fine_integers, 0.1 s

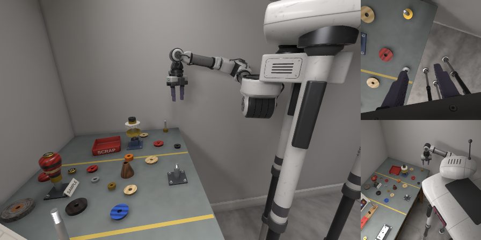R 652 -89 234, -1 0 -100, -35 -94 0, 46. Base. Camera 192 670 421, 48 -81 -33, -87 -50 -2
65158,-8851,23416,-30885,5636,187,4556,0,0,0

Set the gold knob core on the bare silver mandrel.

69383,-9687,19935,-30554,6961,142,4556,-20,-7,-1
